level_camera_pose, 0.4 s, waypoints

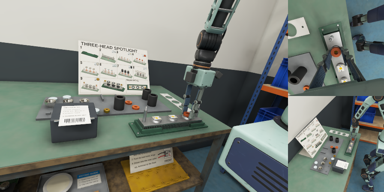R 225 228 542, 0 100 0, 42 0 -91, 34. Base. Camera 291, 5 33 94, 99 -15 0
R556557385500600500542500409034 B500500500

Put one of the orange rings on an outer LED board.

R556556386500600500542500409019
